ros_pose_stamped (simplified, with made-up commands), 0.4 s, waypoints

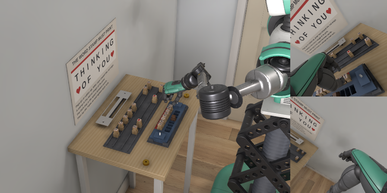R 442 -179 1278, 0 0 -100, 100 0 0, 96, tips 15 -12 123, 21 106 124, 4 106 125, -13 107 122, -28 104 102. L 447 163 913, 12 1 -99, -99 -5 -12, 10, tips 15 -29 124, 16 -65 125, 7 -43 70, -10 -41 64, -21 -39 58. Base. Camera 45 1426 1939, 30 -74 -60, -92 -38 0
right_pose: {position: {x: 0.4416, y: -0.1789, z: 1.2780}, orientation: {x: -0.707, y: -0.708, z: -0.001, w: 0.000}}
right_gripper: {position: 0.0960}
right_thumb: {thumb_x: 0.0150, thumb_y: -0.0120, thumb_z: 0.1231}
right_index: {index_x: 0.0211, index_y: 0.1056, index_z: 0.1242}
right_middle: {middle_x: 0.0040, middle_y: 0.1063, middle_z: 0.1253}
right_ring: {ring_x: -0.0125, ring_y: 0.1067, ring_z: 0.1216}
right_little: {little_x: -0.0281, little_y: 0.1044, little_z: 0.1022}
left_pose: {position: {x: 0.4473, y: 0.1633, z: 0.9130}, orientation: {x: -0.722, y: 0.689, z: -0.038, w: 0.046}}
left_gripper: {position: 0.0097}
left_thumb: {thumb_x: 0.0148, thumb_y: -0.0293, thumb_z: 0.1242}
left_index: {index_x: 0.0155, index_y: -0.0647, index_z: 0.1251}
left_middle: {middle_x: 0.0065, middle_y: -0.0433, middle_z: 0.0700}
left_ring: {ring_x: -0.0100, ring_y: -0.0406, ring_z: 0.0639}
left_little: {little_x: -0.0213, little_y: -0.0389, little_z: 0.0577}
base: {forward: 0.0000, left: 0.0000, turn_left: 0.000}

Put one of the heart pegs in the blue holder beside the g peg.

right_pose: {position: {x: 0.4416, y: -0.1789, z: 1.2777}, orientation: {x: -0.707, y: -0.707, z: -0.001, w: 0.000}}
left_pose: {position: {x: 0.5273, y: 0.2814, z: 0.9133}, orientation: {x: -0.705, y: 0.705, z: -0.053, w: 0.058}}
left_thumb: {thumb_x: 0.0149, thumb_y: -0.0291, thumb_z: 0.1243}
left_index: {index_x: 0.0154, index_y: -0.0647, index_z: 0.1251}
left_middle: {middle_x: 0.0066, middle_y: -0.0433, middle_z: 0.0738}
left_ring: {ring_x: -0.0100, ring_y: -0.0406, ring_z: 0.0658}
left_little: {little_x: -0.0214, little_y: -0.0390, little_z: 0.0591}
base: {forward: -0.0002, left: 0.0000, turn_left: 0.000}
